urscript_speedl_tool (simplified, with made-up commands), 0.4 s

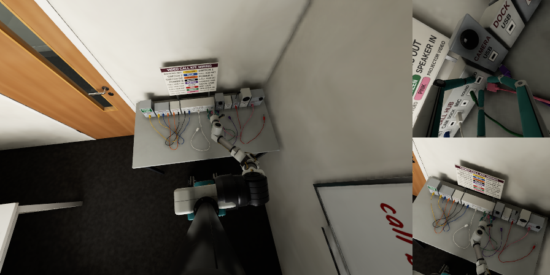R 53 1156 720, -10 48 87, 7 88 -48, 32, tips 0 -22 200, 20 12 200, -19 11 200. Base. Camera 1203, 0 93 36, 100 0 0

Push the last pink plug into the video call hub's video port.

speedl(in_tool([-0.002, 0.027, -0.024, 0.49, -0.02, 0.03]), a=5)
rq_move(206)
set_thumb([0.000, 0.000, 0.000])
set_index([0.000, 0.000, 0.000])
set_middle([0.000, 0.000, 0.000])
set_base([0.000, 0.000, 0.000])
